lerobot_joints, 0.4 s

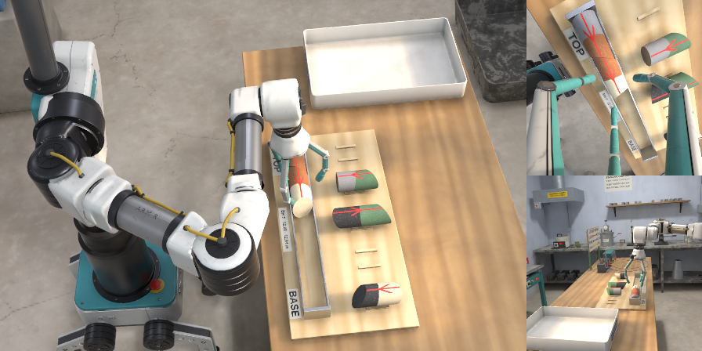R joints 102 40 -93 128 89 -87 140, 504 -69 888, 9 2 -100, 62 -78 4, 83, tips 0 -48 200, 41 24 200, -42 24 200. Torso joints 269. Camera 470 -1030 2228, -3 59 -80, 100 -3 -6
{"j1.pos": 101.8, "j2.pos": 40.0, "j3.pos": -93.0, "j4.pos": 128.4, "j5.pos": 88.6, "j6.pos": -86.5, "j7.pos": 139.9, "grip.pos": 47, "thumb_x.pos": 0.0, "thumb_y.pos": -47.7, "thumb_z.pos": 199.6, "index_x.pos": 41.2, "index_y.pos": 23.8, "index_z.pos": 199.6, "middle_x.pos": -41.6, "middle_y.pos": 24.2, "middle_z.pos": 199.8, "t1.pos": 268.6}

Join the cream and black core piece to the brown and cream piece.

{"j1.pos": 102.9, "j2.pos": 46.5, "j3.pos": -93.1, "j4.pos": 123.7, "j5.pos": 91.3, "j6.pos": -86.7, "j7.pos": 109.2, "grip.pos": 47, "thumb_x.pos": 0.0, "thumb_y.pos": -47.5, "thumb_z.pos": 199.5, "index_x.pos": 41.5, "index_y.pos": 23.5, "index_z.pos": 199.5, "middle_x.pos": -41.8, "middle_y.pos": 23.6, "middle_z.pos": 199.7, "t1.pos": 267.8}
